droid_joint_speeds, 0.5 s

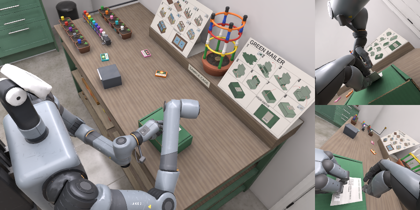R joints 47 25 -30 101 61 -84 -11, 584 9 934, 0 1 -100, 38 92 1, 8, tips 16 35 124, 25 59 125, 6 59 124, -13 40 67. L joints 15 14 -61 111 -59 -83 76, 505 -7 907, 69 12 -71, -70 -16 -70, 0, tips 16 -41 122, 24 -53 124, 6 -55 124, -14 -43 56. Torso joints 588. Base. Camera 144 -531 1819, 35 56 -75, 86 -51 2

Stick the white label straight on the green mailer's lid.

[0.00, 0.00, 0.00, 0.00, 0.00, 0.00, 0.00, 0.91, 0.000, 0.000, 0.000, 0.000, 0.000, 0.000, 0.000, 0.000, 0.000, 0.000, 0.000, 0.000, 0.00, 0.00, -0.01, 0.00, 0.00, 0.02, 0.00, 1.00, 0.000, 0.000, 0.000, 0.000, 0.000, 0.000, 0.000, 0.000, 0.000, 0.000, 0.000, 0.000, 0.000, 0.000, 0.000, 0.000]
